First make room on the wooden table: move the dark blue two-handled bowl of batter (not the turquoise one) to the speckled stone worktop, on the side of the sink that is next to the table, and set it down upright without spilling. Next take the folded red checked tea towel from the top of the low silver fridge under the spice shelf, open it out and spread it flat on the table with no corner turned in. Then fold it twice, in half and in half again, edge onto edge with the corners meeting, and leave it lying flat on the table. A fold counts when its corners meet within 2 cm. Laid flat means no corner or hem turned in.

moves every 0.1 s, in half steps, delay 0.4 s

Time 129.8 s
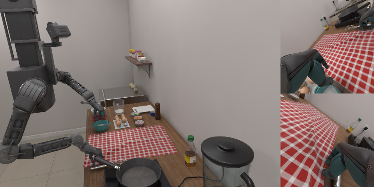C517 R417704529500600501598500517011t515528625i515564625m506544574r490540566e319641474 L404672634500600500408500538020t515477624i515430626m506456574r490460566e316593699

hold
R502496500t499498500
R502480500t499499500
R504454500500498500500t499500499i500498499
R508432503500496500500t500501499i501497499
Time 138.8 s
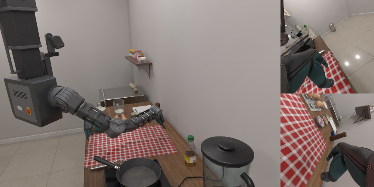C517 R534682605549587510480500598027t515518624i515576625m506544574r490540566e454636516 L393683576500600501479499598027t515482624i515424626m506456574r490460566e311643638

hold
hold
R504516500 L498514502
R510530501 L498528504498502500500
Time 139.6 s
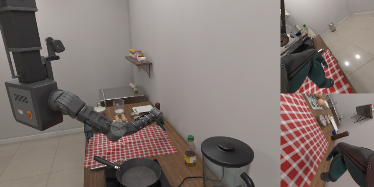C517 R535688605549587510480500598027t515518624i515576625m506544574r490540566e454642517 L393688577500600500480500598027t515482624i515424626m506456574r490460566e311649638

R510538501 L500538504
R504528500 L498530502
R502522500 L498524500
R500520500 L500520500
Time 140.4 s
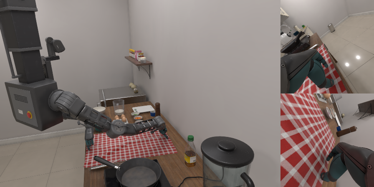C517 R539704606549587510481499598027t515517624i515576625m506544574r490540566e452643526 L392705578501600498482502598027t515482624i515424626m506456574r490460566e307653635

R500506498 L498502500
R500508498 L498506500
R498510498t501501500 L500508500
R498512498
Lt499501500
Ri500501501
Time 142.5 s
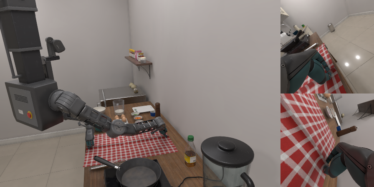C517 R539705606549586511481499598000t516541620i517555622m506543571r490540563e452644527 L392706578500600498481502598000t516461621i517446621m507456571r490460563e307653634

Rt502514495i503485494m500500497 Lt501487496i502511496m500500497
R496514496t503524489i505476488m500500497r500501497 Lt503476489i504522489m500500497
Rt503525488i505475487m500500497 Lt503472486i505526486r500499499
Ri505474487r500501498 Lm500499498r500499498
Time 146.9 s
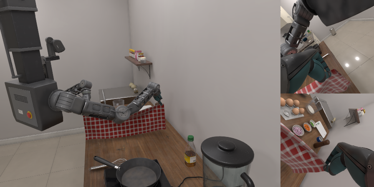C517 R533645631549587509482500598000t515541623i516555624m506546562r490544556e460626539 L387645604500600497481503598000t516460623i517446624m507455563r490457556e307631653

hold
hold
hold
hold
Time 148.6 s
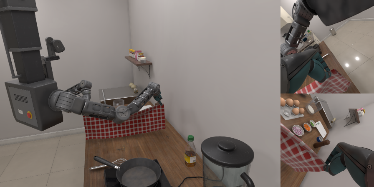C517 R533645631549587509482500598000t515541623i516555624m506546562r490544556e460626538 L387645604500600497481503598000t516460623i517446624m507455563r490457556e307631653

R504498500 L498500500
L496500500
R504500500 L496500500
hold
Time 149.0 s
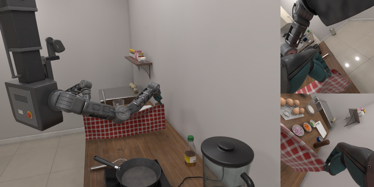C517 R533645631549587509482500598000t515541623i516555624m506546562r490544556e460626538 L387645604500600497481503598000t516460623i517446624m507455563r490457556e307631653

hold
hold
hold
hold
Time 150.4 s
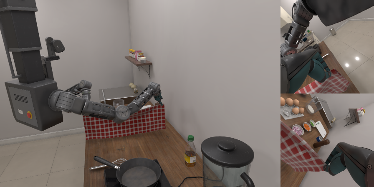C517 R534645630549587509482500598000t515541623i516555624m506546562r490544556e461625539 L386645603500600497481503598000t516460623i517446624m507455563r490457556e307632653

R511522453 L511520453e517506490
R512520447 L510520445
R512522443 L508520443
R510524443502500500500 L508522443502502500500
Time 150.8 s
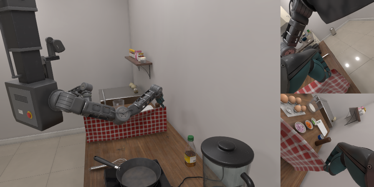C517 R537650625549587509482500598000t515541623i516555624m506546562r490544556e461627534 L389650598500600497481503598000t516460623i517446624m507455563r490457556e310634650

R510530443504500502500 L510530443504500500500
R510540441506500503500 L510540441506500501500
R511558435510500503500 L511556435510500501500
R512574427516500502500 L512570427514500502500
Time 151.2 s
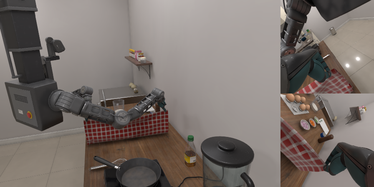C517 R540654614549587509482500598000t515541623i516555624m506546562r490544556e461631525 L391655587500600497481502598000t516460623i517446624m507455563r490457556e315636647

R515582421518500502500 L513580421518500502500
R515584419518500502500 L513582421518500502500
R515582421518500504500 L513582421518500502500
R512584423518500504500 L512580423516500502500
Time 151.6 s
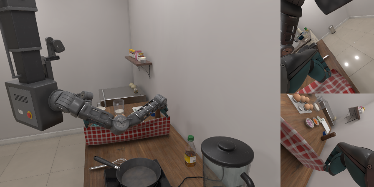C517 R542664601547587514482494598000t515541623i516555624m506546562r490544556e458636514 L394664574499600504482496598000t516460623i517446624m507455563r490457556e322639641

R512578429516502504500 L512574427516500502500
R511570435514502502500 L511568433514500502500e533520435
R510554445512500501500 L510554443512500501500e525520438
R509544453508500501500 L509544453510500501500
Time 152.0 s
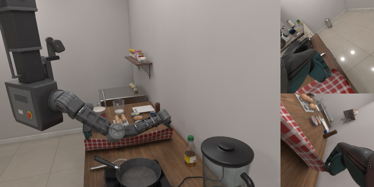C517 R545681586545585526482481596000t515541623i516555624m506546562r490544556e453643506 L397681558496599516482483597000t516460623i517446624m507455563r490457556e331643630

R509538457508500501500 L509536457508500501500
R509536459508500501500 L509534459506500499500
R506532462506500503500 L506530462506500499500
R505524470504500502500 L503524468506500501500
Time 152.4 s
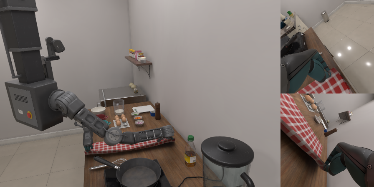C517 R547694573544583534483471594000t515541623i516555624m506546562r490544556e451645506 L399694546495596526483474595000t516459623i517446624m507455563r490457556e338646618

R504512484502500500500 L504514482
hold
Li506530483
hold
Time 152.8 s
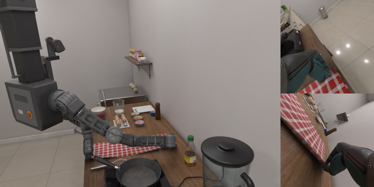C517 R549701565543582538483466593000t515541623i516555624m506546562r490544556e453643509 L400701538494595531483469593000t516459623i517446624m507455563r490457556e341646610

R500500500 Lt504469484
Ri502486495m500499501 Lt504469484i506529483
Rt501506497i502492497m500500502r500499502 Lt503478490i504520489m500500502r500500502
Rt500495500i500503500m500499507r500499505 Lt501498498i501502498m500501504r500501505
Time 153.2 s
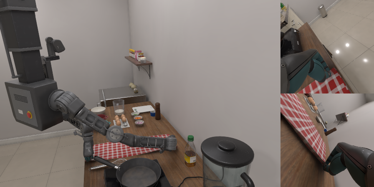C517 R549702564543582538483466592000t515541623i516555624m506546562r490544556e453643509 L401702536494595532483468593000t515460623i517446624m507455563r490457556e342646609

Rt500488501i499510501m500497508r500497508 Lt500511501i499489501m500503508r500500507
Rt499487501i498512501m500499508r500499506 Lt499514502i498487502m499501509r500502507
Rm500500505r500499505 Lt499514502i498487502
Ri500503500m500500502r500499503 Lt500506501i499495501r500501503
Rt500499500m500500502 Li500499500m500500501
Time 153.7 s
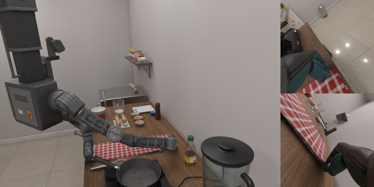C517 R549702564543582538483466592000t516538623i517556624m507544567r490542559e453643509 L401702536494595531483468593000t516460623i517445624m507456566r490458560e342646609

Lt500499500i500501500
hold
Ri499500500
hold
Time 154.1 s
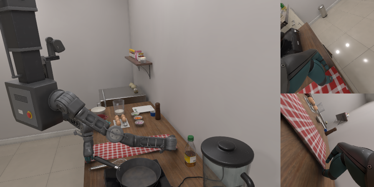C517 R549702564543582538483466592013t515527624i515566625m507543573r490541565e453643509 L401702536494595531483468593014t515474625i515433626m506457574r490460565e342646609

hold
R502482496496500500500t500499500i500502500 L500480498494500499500t500502500i500498500e490510499
R501460494490500499500t500496500i500504500 L500460496490500499500t500505500i500495500e482522496
R495442489486502500500i500504500 L504442498486496496500e473530491
R485438488486506502500t500496500i500504500 L509438507486492496500t500504500e476524497
R461446492489516509500 L519446532487482495500i499498500
R436460495492524515500t500498500i500502500 L528460557490474495500e485494545
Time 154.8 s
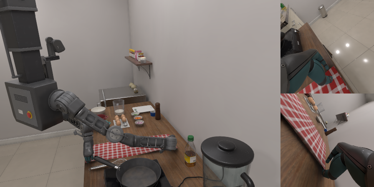C517 R549701563543582537483467593013t515527624i515567625m507543574r490540566e453643508 L401701536494595530483469594013t515473625i515433626m506457574r490459566e341647609

R418468495496528522500 L530468572492468495500e493474566
R416468497498530522500t501498500i500501500 L532472574494464495500t500502500i500498500e496460574
R418468497500532522500 L536472576494464495500e496454576
R418470497497532524500i500501500 L534472574492464495500e494450574
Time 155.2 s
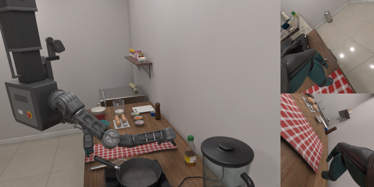C517 R544688561542587525491476597021t515522624i515572625m507543574r490540566e445645489 L404689539496598519474480594021t515478625i515428626m506457574r490459566e335651612

R418474495497532524500 L532474574492464495500e492448570
R418472495497532524500t500499501i500501500 L534474574492464495500t501501500i500499500e489450563
R418472495497532524500i500501500 L534474574492464495500e483466548
R418472493497532524500t500498500i500502500 L534472574492464495500t500502500i500499500
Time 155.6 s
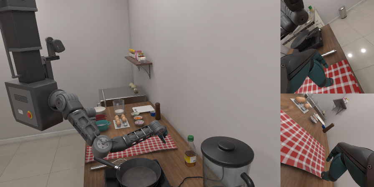C517 R527682559533593515516479596023t515520624i515573625m507543574r490540566e437643474 L411682555495599514450486586023t514480625i515426626m506457574r490459566e334642627

R418472493495532524500 L534472574495464493500
R420474493495532524500 L534472572495464493500i500499500
R424474496496530522500 L533474570494466495500t500501500
R430476494498528520500 L529478564494470495500
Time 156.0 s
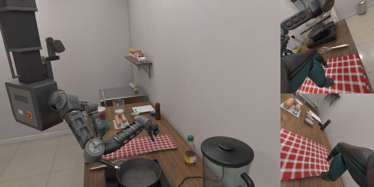C517 R509677558520598506540486591025t515519625i515574625m507543574r490540566e429644467 L417677570496600507430492571025t515481624i515425626m506457574r490459566e331635638

R446482496498520516500 L523482549496478496500
R464488496499514512500 L515488532498484498500
R484494498 L508494517
hold
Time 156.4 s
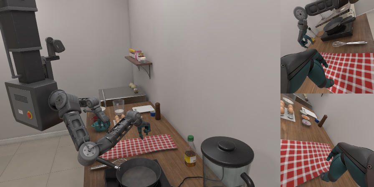C517 R492672556506600501560496580027t515518624i515576625m507543574r490540566e423646465 L424671585498600502414498551027t515482625i515425626m506457574r490459566e327634641

hold
hold
R500500502
R500500504 L500500502 B500500499
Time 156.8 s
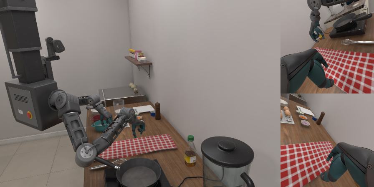C517 R486669555499600500567500574027t515518624i515576625m507543574r490540566e422647465 L427669590500600500410500543027t515482625i515424626m506457574r490459566e326634642

R499500506 L498500504498498500500 B500500497
R499500508500498500500 L497500506 B500500496
R499500510 L497500506500498500500 B500500495
R498500514500498500500 L495500508500498500500 B500500494
R498500516500496500500 L495500510500496500500 B500500492
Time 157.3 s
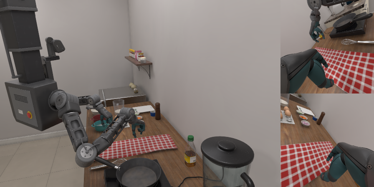C517 R486669555499600500567501574027t515518624i515576625m507543574r490540566e422647465 L427669591500600500410500543027t515482625i515424626m506457574r490459566e326634642

R498500518 L495500511500496500500 B500500491
R500500522500496500500 L493500511500496500500 B500500490
R499500524500496500500 L493502513500496500500 B500500489
R497500528500494500500 L492502517500496500500 B501500488
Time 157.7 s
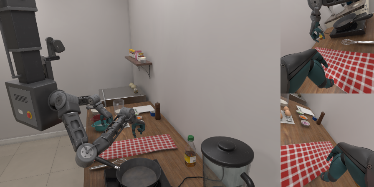C517 R486669555499600500567501574027t515518624i515576625m507543574r490540566e423646464 L427669590500600500410500543027t515482625i515424626m506457574r490459566e327634643

R497500528500494500500 L492500519500494500500 B501500487
R499500532500494500500 L492498521500494500500 B500501485
R496500534500494500500 L488500519500494500500 B500501484
R496500534500494500500 L486502519500494500500 B500500483
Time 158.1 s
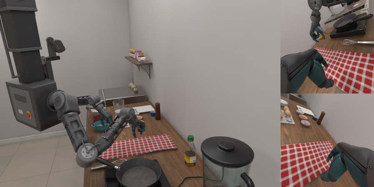C517 R486670555499600500567501574027t515518624i515576625m507543574r490540566e423646464 L427669590500600500410500543027t515482625i515424626m506457574r490459566e327634644

R500498538500492500500 L489500523500492500500 B500500483
R498500540500492500500 L489498525500492500500 B500500481
R493502542500492500500 L487500527500492500500 B500500480
R495500544500492500500 L487500527500492500500 B500500479
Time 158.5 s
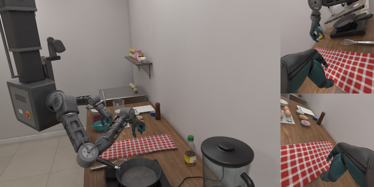C517 R485670555499600500567501574027t515518624i515576625m507543574r490540566e425645463 L426669590500600500410500543027t515482625i515424626m506457574r490459566e328635647

R497498544500492500500 L485500527500492500500e480494518 B500500479
R497500546500492500500 L485500529500492500500 B501501478
R495502548500490500500 L485500531500490500500 B501501478
R495500550502490500500 L485500531500490500500 B500500477
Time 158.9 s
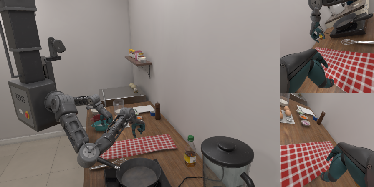C517 R485670555499600500567501574027t515518624i515576625m507543574r490540566e426645462 L427669590500600500410500543027t515482625i515424626m506457574r490459566e330635650

R497500550502490500500 L485500531500490500500 B500500476
R497500550500490500500 L485500529500490500500 B500500475
R496500554500490500500 L484500532502490500500 B500501475
R494500556500490500500 L482500534502490502500 B500501475
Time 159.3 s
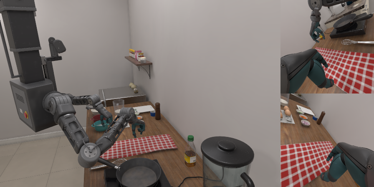C517 R486670556499600500567501575027t515518624i515576625m507543574r490540566e427645461 L427669591500600500409500542027t515482625i515424626m506457574r490459566e332635654

R494500554500490500500 L480502532500490502500 B501500474
R494498554500490500500e524502537 L484500532498490500500 B500500474
R496498554500490500500 L486500533500490500500 B500500474
R492502555500490500500 L480500532500490500500 B500500474
